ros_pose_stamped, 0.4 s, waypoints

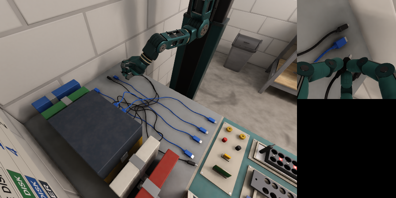R 364 -204 61, 7 -75 -65, -83 -41 38, 9, tips 0 -15 152, 8 5 149, -13 7 151. Base. Camera 779 236 542, -53 -36 -77, -59 81 3
pose: {position: {x: 0.3642, y: -0.2040, z: 0.0612}, orientation: {x: 0.809, y: -0.415, z: 0.225, w: 0.350}}
gripper: {position: 0.0089}
thumb: {thumb_x: 0.0000, thumb_y: -0.0146, thumb_z: 0.1515}
index: {index_x: 0.0079, index_y: 0.0046, index_z: 0.1492}
middle: {middle_x: -0.0126, middle_y: 0.0073, middle_z: 0.1514}
base: {forward: 0.0000, left: 0.0000, turn_left: 0.000}

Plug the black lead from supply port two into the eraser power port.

pose: {position: {x: 0.4149, y: -0.0990, z: 0.0865}, orientation: {x: 0.883, y: -0.221, z: 0.298, w: 0.288}}
gripper: {position: 0.0000}
thumb: {thumb_x: 0.0000, thumb_y: -0.0070, thumb_z: 0.1476}
index: {index_x: 0.0028, index_y: 0.0019, index_z: 0.1457}
middle: {middle_x: -0.0035, middle_y: 0.0012, middle_z: 0.1463}
base: {forward: 0.0002, left: 0.0000, turn_left: 0.000}
